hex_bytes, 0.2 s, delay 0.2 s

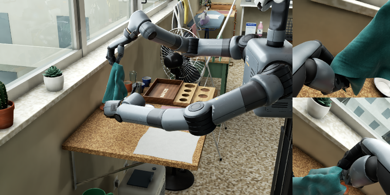R -130 474 1509, 0 100 -2, -96 1 27, 0, tips 12 53 120, 24 58 125, 6 63 123, -13 56 121. L -138 671 1446, 6 63 78, 100 1 -8, 0, tips 17 -38 124, 24 -49 125, 6 -46 124, -13 -48 121. Base. Camera 794, 0 39 92, 100 0 0

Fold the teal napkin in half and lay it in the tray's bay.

7E77F081A80881B7FCFFF80080080080080080080080080080080080083880670E7E0725824FFF800800800800800800800800800800800800800800800
